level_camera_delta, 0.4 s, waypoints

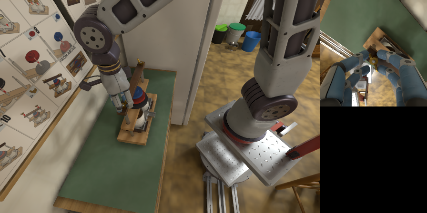R -134 395 321, 0 100 -1, -53 0 85, 15, tips 18 -16 147, 18 15 147, -18 16 147, -18 -15 146. Base. Camera 688, 0 79 61, 100 0 0

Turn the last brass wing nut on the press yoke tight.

R500500500500610499498t500502499i500500501m500499500r500500500
